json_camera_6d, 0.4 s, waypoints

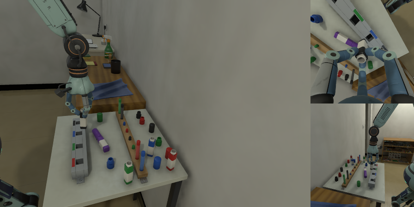R -279 33 685, -10 89 45, -63 -41 66, 19, tips 0 -18 146, 13 8 145, -17 10 146. Base. Camera 519, 11 -88 -46
{"arm": {"position": [-0.279, 0.033, 0.685], "rotation": [-0.773, 0.221, -0.594, -0.627, -0.409, 0.664], "gripper": 0.019, "thumb": [0.000, -0.018, 0.146], "index": [0.013, 0.008, 0.145], "middle": [-0.017, 0.010, 0.146]}, "base": [0.000, 0.000, 0.000]}

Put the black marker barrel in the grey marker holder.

{"arm": {"position": [-0.330, 0.007, 0.756], "rotation": [-0.652, 0.291, -0.700, -0.752, -0.372, 0.545], "gripper": 0.005, "thumb": [0.000, 0.006, 0.133], "index": [-0.013, -0.007, 0.127], "middle": [0.013, -0.011, 0.123]}, "base": [0.000, 0.000, 0.000]}
